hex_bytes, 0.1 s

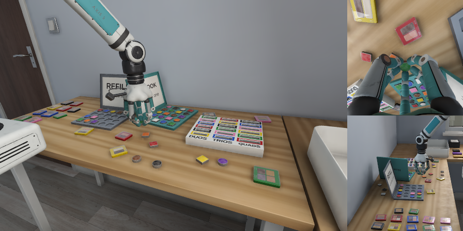R -138 282 637, 1 100 0, 38 0 92, 24, tips 0 -20 146, 20 -6 146, 12 17 146, -11 16 146, -18 -6 146. Base. Camera 333, -2 38 92, 100 4 0

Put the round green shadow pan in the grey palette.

964825808800800800F1A800800800800800800800800800800800800800800800800800800
